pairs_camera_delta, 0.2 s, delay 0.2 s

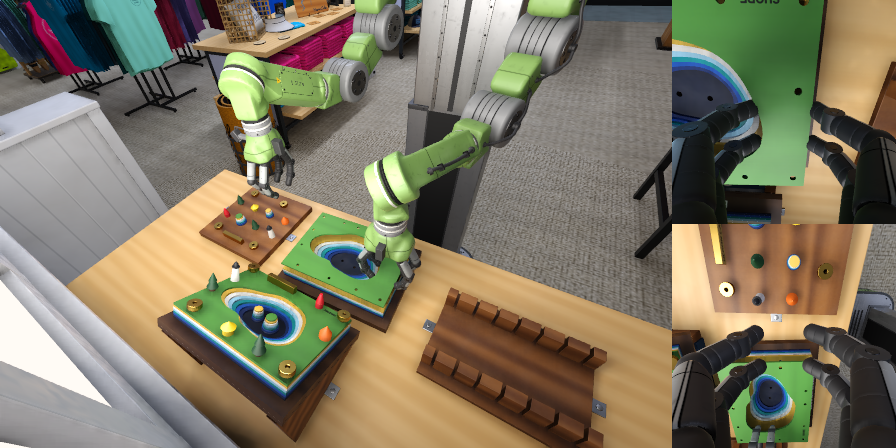R -149 -95 746, 10 70 71, 49 -65 58, 36, tips 18 -26 147, 18 26 147, -18 26 147, -18 -26 146. L 113 107 656, 9 69 72, 86 30 -40, 43, tips 18 29 146, 18 -30 146, -18 -30 146, -18 29 146. Base. Camera 622, -10 -70 -71

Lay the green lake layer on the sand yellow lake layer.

R: grip=-1 thumb thumb_x=+0 thumb_y=+0 thumb_z=+0 index index_x=+0 index_y=+0 index_z=+0 middle middle_x=+0 middle_y=+0 middle_z=+0 ring ring_x=+0 ring_y=+0 ring_z=+0 | L: position x=+0 y=+3 z=+3 rotation rx=+0.1 ry=-0.1 rz=+0.1 grip=-15 thumb thumb_x=+0 thumb_y=-24 thumb_z=-8 index index_x=+0 index_y=+33 index_z=-12 middle middle_x=+0 middle_y=+34 middle_z=-12 ring ring_x=+0 ring_y=-33 ring_z=-12 | base forward=+0 left=+0 turn_left=+0.0
